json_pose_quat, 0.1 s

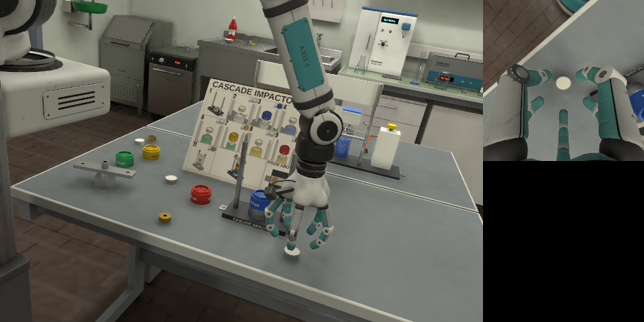R 387 -431 60, 0 0 -100, 99 13 0, 73, tips 0 -44 146, 42 -13 146, 26 36 146, -26 36 147, -42 -14 146. Base. Camera -356 -601 522, 85 37 -38, 45 -88 14
{"arm": {"position": [0.387, -0.431, 0.060], "rotation": [0.001, 0.659, 0.752, 0.001], "gripper": 0.073, "thumb": [0.000, -0.044, 0.146], "index": [0.042, -0.013, 0.146], "middle": [0.026, 0.036, 0.146], "ring": [-0.026, 0.036, 0.147], "little": [-0.042, -0.014, 0.146]}, "base": [0.000, 0.000, 0.000]}

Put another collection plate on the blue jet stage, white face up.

{"arm": {"position": [0.386, -0.430, 0.049], "gripper": 0.072, "thumb": [0.000, -0.043, 0.146], "index": [0.041, -0.013, 0.146], "middle": [0.025, 0.035, 0.147], "ring": [-0.025, 0.034, 0.147], "little": [-0.040, -0.013, 0.146]}}
